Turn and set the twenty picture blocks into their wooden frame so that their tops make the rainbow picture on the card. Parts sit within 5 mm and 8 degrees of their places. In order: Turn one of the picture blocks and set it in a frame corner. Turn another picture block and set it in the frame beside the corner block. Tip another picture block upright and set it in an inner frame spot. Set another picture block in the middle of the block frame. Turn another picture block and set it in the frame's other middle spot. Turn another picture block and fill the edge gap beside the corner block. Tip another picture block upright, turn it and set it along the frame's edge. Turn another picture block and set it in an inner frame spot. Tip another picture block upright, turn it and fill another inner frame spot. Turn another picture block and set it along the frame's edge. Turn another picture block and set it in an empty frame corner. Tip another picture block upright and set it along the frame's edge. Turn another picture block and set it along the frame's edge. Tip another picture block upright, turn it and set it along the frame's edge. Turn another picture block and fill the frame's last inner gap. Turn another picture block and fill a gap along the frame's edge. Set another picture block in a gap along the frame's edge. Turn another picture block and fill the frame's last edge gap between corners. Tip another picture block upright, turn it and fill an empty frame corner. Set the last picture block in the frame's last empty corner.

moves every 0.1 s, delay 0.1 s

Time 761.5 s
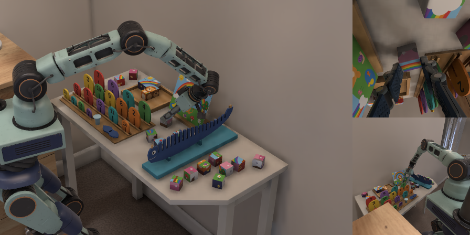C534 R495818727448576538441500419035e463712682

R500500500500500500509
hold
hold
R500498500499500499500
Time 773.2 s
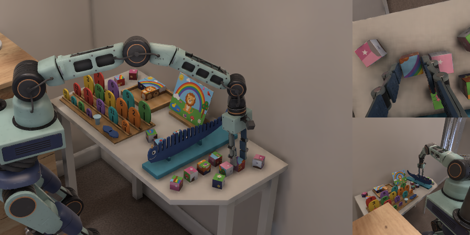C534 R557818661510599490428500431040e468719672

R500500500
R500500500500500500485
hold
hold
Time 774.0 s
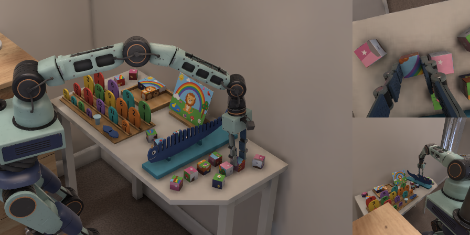C534 R557818661510599490428500431035e468719672

R490477508500492500500
R477457518500482499500
R465444527500472500500
R455436536500465500500
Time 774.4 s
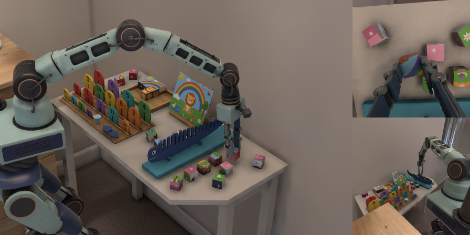C534 R550805666513599492442501418035e463706675

R451437539500461501500
R451438542500459502500
R453444543499459502500
R456463544499459501500
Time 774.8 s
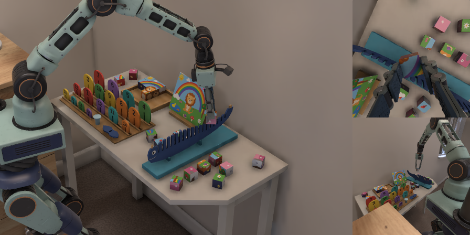C534 R530778683516599500497500400035e442675675

R458481546500459501500
R461494549500459502500
R464499550500459501500
R466500553500459501500
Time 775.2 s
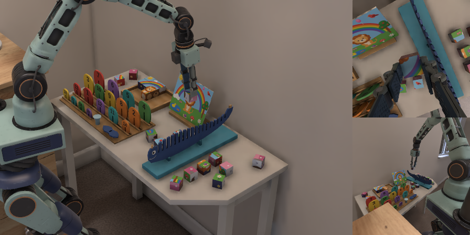C534 R512771704513599507555499417035e428665674

R470499554500460501500
R473500557500459501500
R475502559501459500500
R477505561501459500500
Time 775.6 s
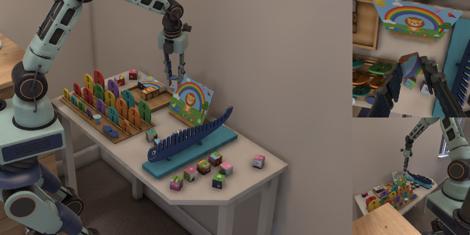C534 R499771728506599512593499464035e427664677

R478512563501459500500
R481533564501460500500
R483553564501460500500
R485564562501463500500
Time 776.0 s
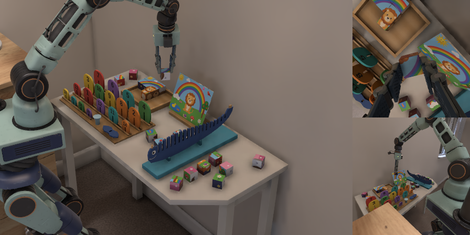C534 R490781755497599513597500525035e435673686

R487563554501468500500
R491549537501478499500
R497530519501489499500
R500511507501496499500
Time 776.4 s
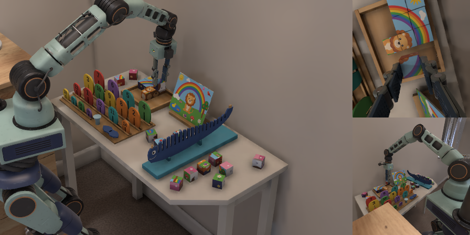C534 R485804775491599510579501561035e445694703

hold
R500500500
hold
hold
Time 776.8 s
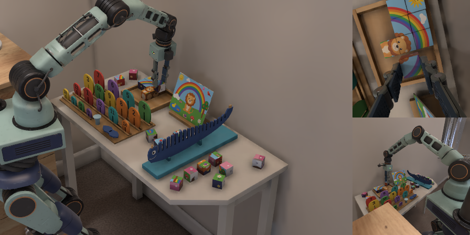C534 R485806776492599511578500563035e446697704

hold
R500503500
R500508500
R499515500
R499519501
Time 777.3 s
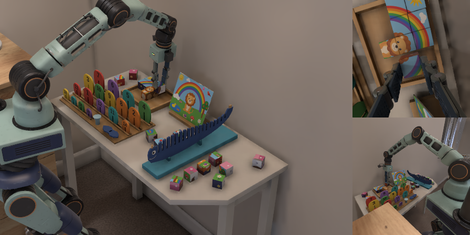C534 R485808776492599511578500563035e446698705

R499520502
R499517502
R499512501
R500506500
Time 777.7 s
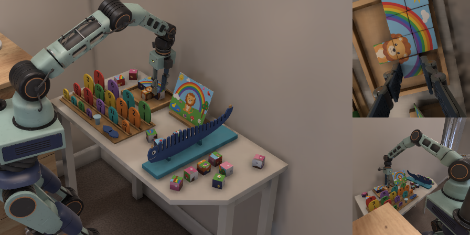C534 R485816777492599510578500563035e448702707

hold
hold
R500501500500500500510
R500501500500500500509
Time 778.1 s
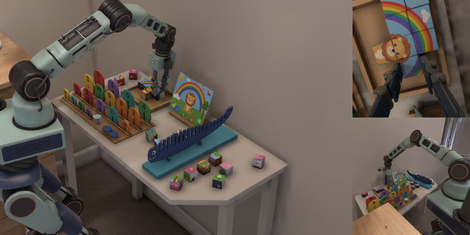C534 R485817777492599511578499563035e448703707

hold
hold
R501494497
R503484492499499499500
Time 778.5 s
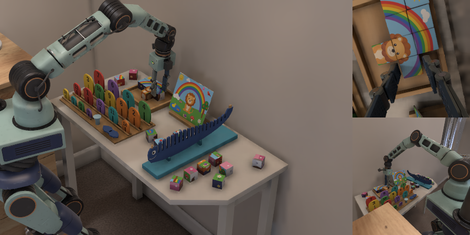C534 R485817777492599511578499563044e448703707

R507467480497498498500
R513450464495497496500
R520440449494495495500
R523440441493494494500
